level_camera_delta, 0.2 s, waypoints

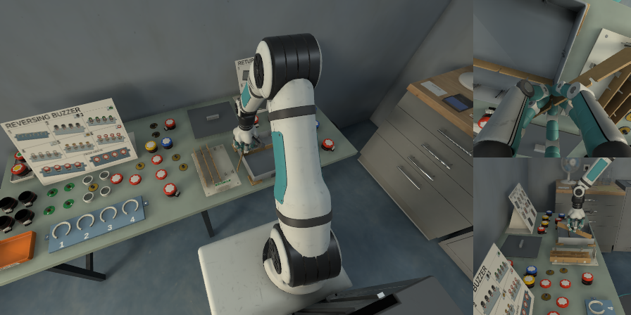R 40 784 609, 1 100 3, -96 0 27, 11, tips 0 -13 145, 11 -5 146, 7 11 147, -8 11 146, -11 -5 146. Base. Camera 1687, 0 82 58, 100 0 0

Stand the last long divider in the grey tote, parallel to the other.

R546500496502538501489t500501499i497502498m498497498r502497498l503502498
